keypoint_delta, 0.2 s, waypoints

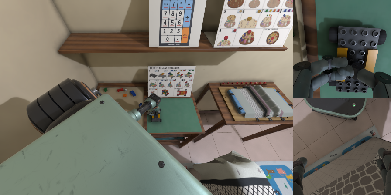R 275 999 -261, 0 100 0, 48 0 87, 126, tips 0 -75 146, 12 74 147, -12 74 147. L 57 861 409, 0 100 1, 100 0 2, 0, tips 0 2 125, 12 0 126, -12 0 126. Base. Head 44 56. Camera 1695, 0 83 56, 100 0 0

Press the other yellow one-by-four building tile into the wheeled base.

R501500502500499499498500500t500500500i500500500 L501487499498501500498501501t500494497i500505499m500505500 B500500499 E499500
